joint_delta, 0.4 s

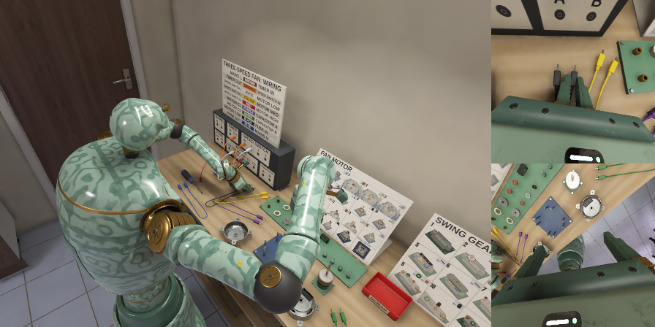R joints 150 74 -121 109 -118 129 -165, 401 -402 310, 0 1 -100, -47 -88 -1, 110. L joints 88 23 -111 93 50 -60 99, 590 60 17, 62 -18 -77, -27 -96 1, 11. Torso joints 307. Base. Camera -72 -697 932, 51 61 -60, 79 -62 4

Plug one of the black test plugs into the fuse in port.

R499500500500500499501500 L589541517631596395550489 B500500500
